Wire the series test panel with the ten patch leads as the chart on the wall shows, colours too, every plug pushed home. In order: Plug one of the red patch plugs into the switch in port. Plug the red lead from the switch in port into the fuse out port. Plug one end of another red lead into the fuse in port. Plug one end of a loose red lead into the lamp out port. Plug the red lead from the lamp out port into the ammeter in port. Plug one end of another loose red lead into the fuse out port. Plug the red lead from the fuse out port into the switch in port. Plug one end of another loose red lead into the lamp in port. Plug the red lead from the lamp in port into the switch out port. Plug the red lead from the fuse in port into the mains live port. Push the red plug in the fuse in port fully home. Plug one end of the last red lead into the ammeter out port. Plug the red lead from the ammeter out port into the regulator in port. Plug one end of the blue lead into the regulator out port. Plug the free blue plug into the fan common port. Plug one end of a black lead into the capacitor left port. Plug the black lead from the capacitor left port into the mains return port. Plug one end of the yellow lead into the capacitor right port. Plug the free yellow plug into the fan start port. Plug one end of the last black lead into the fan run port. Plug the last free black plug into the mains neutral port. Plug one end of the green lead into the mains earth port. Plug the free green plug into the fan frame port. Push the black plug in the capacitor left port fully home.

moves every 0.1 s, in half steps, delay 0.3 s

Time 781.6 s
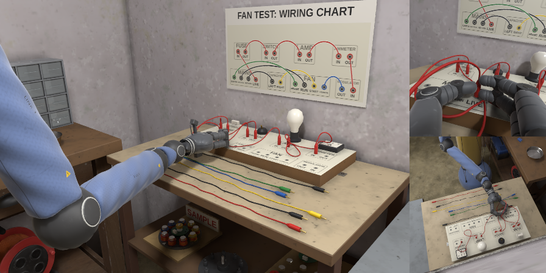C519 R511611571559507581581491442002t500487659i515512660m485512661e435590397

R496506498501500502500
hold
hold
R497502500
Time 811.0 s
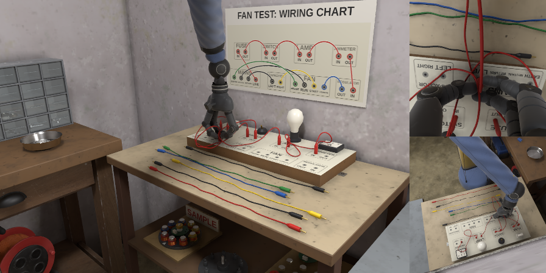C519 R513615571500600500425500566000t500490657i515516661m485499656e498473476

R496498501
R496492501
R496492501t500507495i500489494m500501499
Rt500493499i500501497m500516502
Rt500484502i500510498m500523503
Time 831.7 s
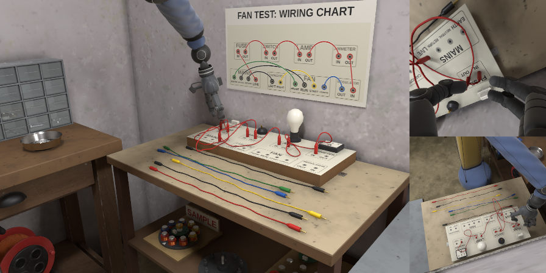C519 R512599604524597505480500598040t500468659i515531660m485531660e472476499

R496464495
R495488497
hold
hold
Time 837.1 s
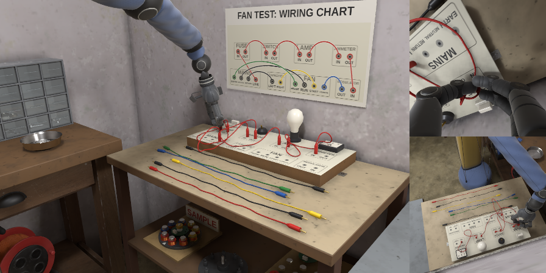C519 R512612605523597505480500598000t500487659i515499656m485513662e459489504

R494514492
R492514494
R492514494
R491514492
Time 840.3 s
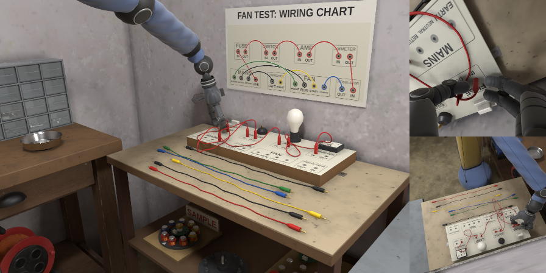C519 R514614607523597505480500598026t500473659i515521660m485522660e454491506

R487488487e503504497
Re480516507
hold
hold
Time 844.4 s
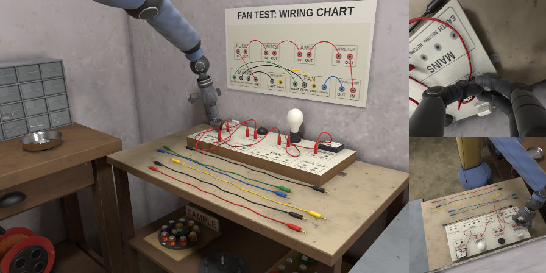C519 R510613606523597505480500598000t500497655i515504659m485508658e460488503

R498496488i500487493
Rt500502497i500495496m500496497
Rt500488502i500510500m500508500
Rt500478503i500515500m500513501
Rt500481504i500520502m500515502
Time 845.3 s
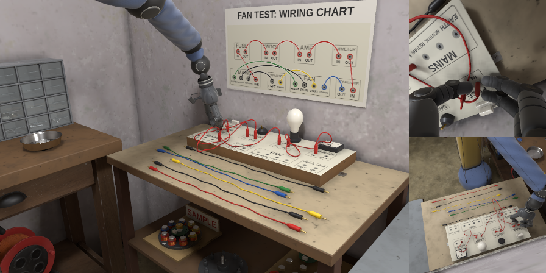C519 R511613605523597505480500598019t500478658i515519659m485520659e461488503

hold
R496494493t500498500i500503500m500502500
R496486493
R496478493t500497500
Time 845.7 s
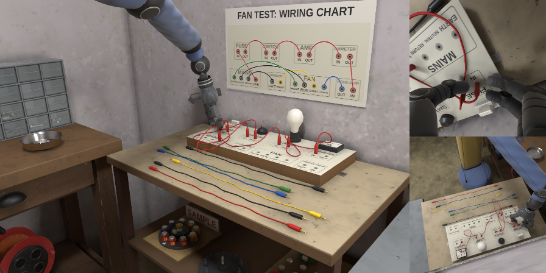C519 R511613605523597505480500598030t500473659i515526660m485526660e461488503

R495470494
R495464494t500499500
R496456495
R496454495
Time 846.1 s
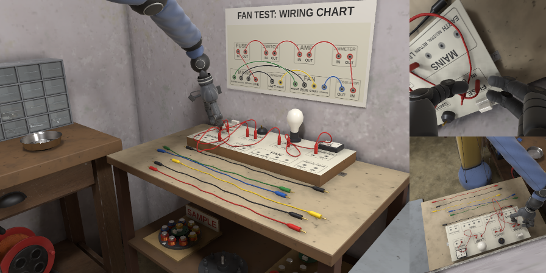C519 R510609605523597505480500598035t500470659i515528660m485528660e465484501

R496448495
R496442495
R496440495
R497442497
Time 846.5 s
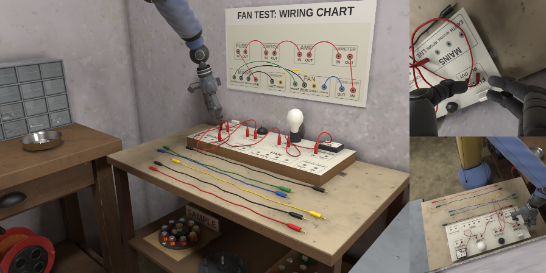C519 R511599605524597505480500598036t500470658i515528660m485528660e471476499

R496462498
hold
hold
hold
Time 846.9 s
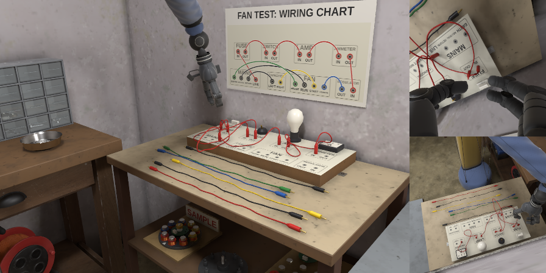C519 R511588604524597505480500598036t500470658i515528660m485528660e475468497

hold
hold
hold
hold
R496496501
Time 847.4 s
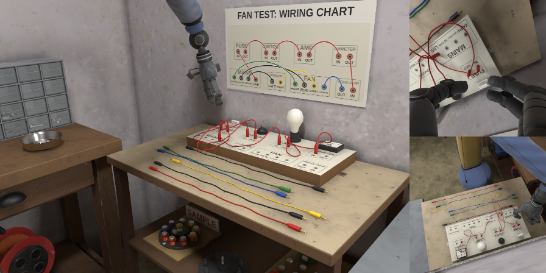C519 R511589604523597505480500598036t500470658i515528660m485528660e475469498

hold
hold
R496498498
hold
Rt500504500i500496500m500497500
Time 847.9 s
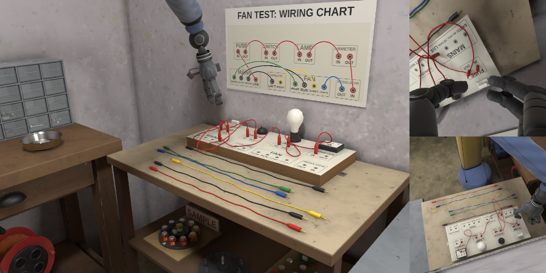C519 R510589605523597505480500598036t500470658i515528660m485528660e474469498

R491494489497494503500t500504499i500497499m500497499
R484492477494484505500t500502500i500497500m500498500e503492500
R473494462489474509500t500503499i500497499m500497499e513486494
R463498450486464514500t500508496i500492497m500493497e521488488
R453504438484456516500t500499500i500499500m500499500
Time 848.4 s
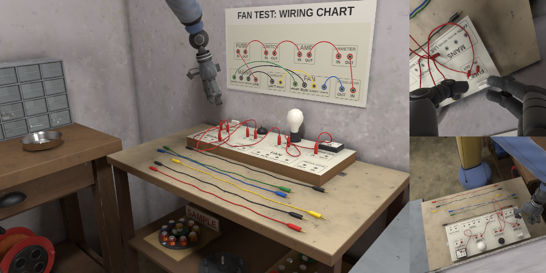C519 R509588604522598504476501597030t500473658i515526660m485526660e476467497

R446506430483450517500t500503499i500496499m500496499
R444508427484446516500t500496503i500504502m500503502
R442508428487446516500i500503501
R441510427490444516500e532484470
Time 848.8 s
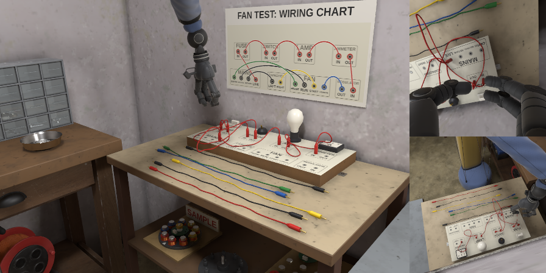C519 R501589592512599499448507585023t500477656i515521659m485522658e486461490

R442512428493442514500e531482471
R442512428496442511500e531484469
R442514428498442510500e531488469
R444516430502442509500
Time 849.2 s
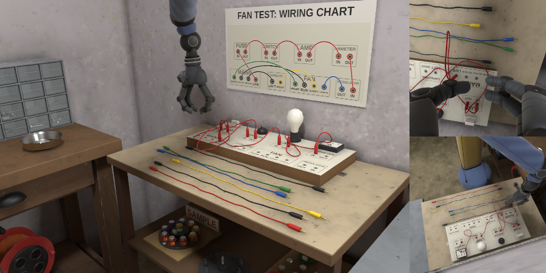C519 R489592576503600494417506555027t500474659i515524660m485524660e495456481

R445514431504442507500
R445518428505442506500e525486468
R444520430507442505500
R446522430510440502500
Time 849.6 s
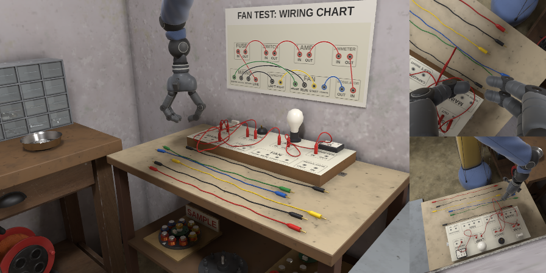C519 R476595560500600496401500513028t500474659i515524660m485525660e503452473

R446526430511440501500e532516457
R449532430513442500500
R453536435513444497500
R459538445513452497500
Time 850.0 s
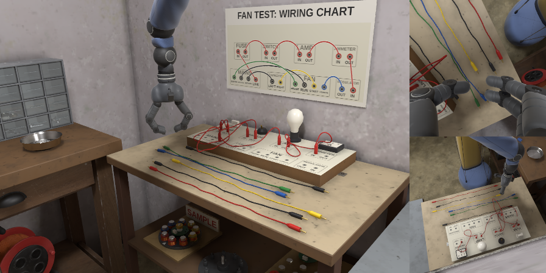C519 R465601544499600502405499467028t500474659i515524660m485525660e509450465

R470540458512464498500
R481534474507476499500
R487528485503486500500e523572459
R493518495
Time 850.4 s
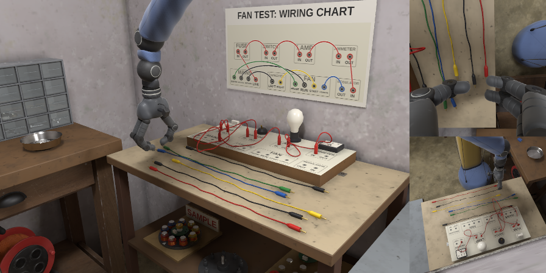C519 R456609531498599511425506434028t500474659i515525660m485525660e513454459

R500512494
R498502501502500499500
hold
R496498498
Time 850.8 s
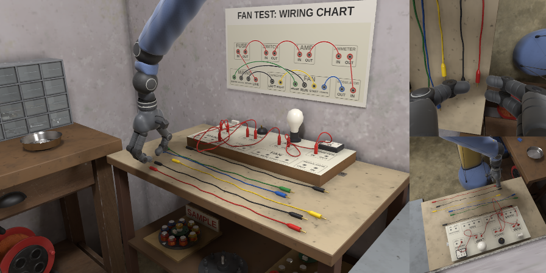C519 R454615529497599513432508427028t500474659i515525660m485525660e516464454

hold
hold
hold
hold
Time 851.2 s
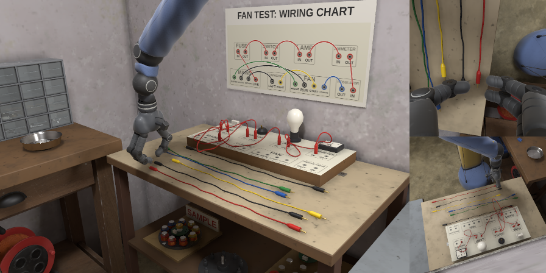C519 R454616529497599514432508427028t500474659i515525660m485525660e516464454

hold
R497498503
hold
hold
hold
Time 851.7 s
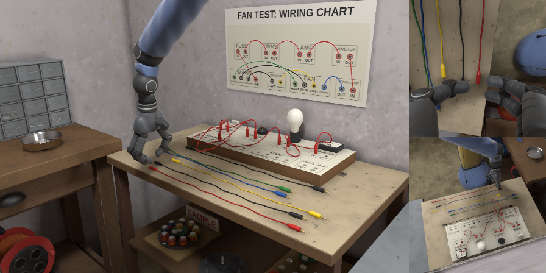C519 R454616529497599514432508427028t500474659i515525660m485525660e515464454

R502516499t500506500i500495500m500495500
R502534499500502500500
R500536500t500506500i500495500
R500526500i500495500m500495500e501536492
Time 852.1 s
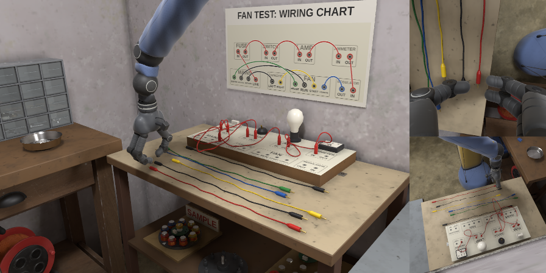C519 R454617529497599513432508427027t500475659i515524660m485524660e515465454

R497518497t500499500i500499500m500499500e504540483
R497516497t500502498i500497499m500497499e504538483
R498512501t500502500i500498500m500498500e501528492
R497510500t500504498i500496499m500496499e497516500
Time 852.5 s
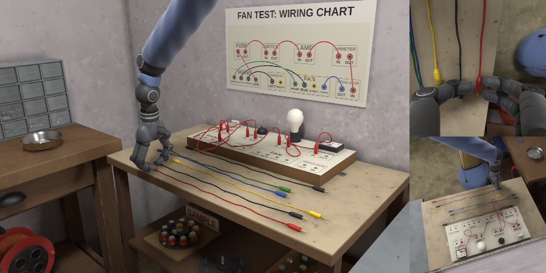C519 R454625529497599513431508428015t500480659i515518660m485518660e515473453

Rt500501501i500499501m500499501
R497502500t500503498i500497499m500497499
Rt500499501i500502502m500501501
Rt500504501i500497502m500495501
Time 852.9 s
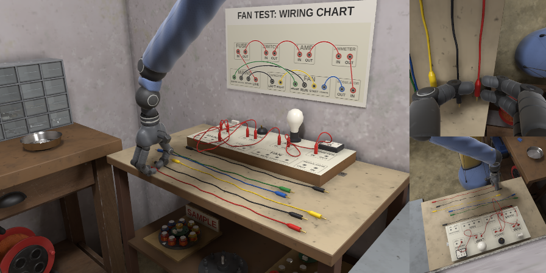C519 R454627529497599513431508428010t500483658i515516659m485516659e515476452

Rm500496501
Rt500504501m500495500
R498502501t500499500i500496501m500499499
Rt500503498i500499500m500496498
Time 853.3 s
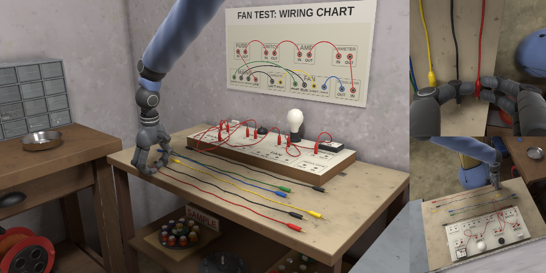C519 R454627529497599513431508428007t500484659i515514659m485514660e515476452

Ri500499500
hold
hold
hold
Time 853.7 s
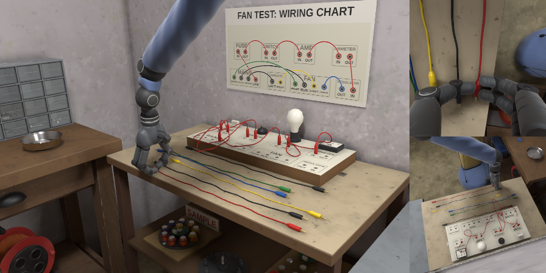C519 R454627529497599513431508428004t500485659i515511659m485512660e515476453

hold
hold
hold
hold
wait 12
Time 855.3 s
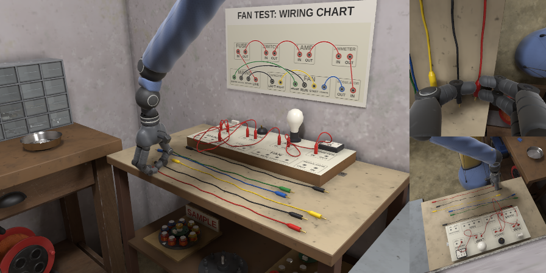C519 R454627529497599513431508428004t500486659i515512659m485512660e515476453

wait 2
R497494500
R497486500
R496476498
R499464498500502500500t500504498i500498499m500496498
R514452501502516509500
R531446500503532519500t500505497i500497499m500495498
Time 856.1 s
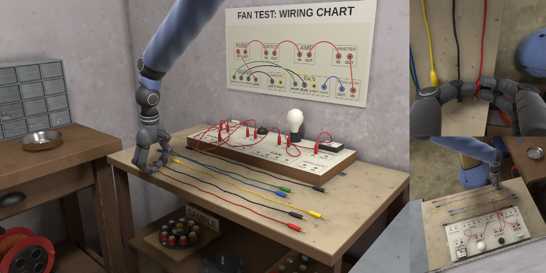C519 R454625529497599513431508428004t500486659i515512660m485512660e515475452

R553452495503544529500
R566462494503550534500e547504388
R573472491504554536500t500507496i500496498m500494497e540514386
R574476492505556537500e533522386
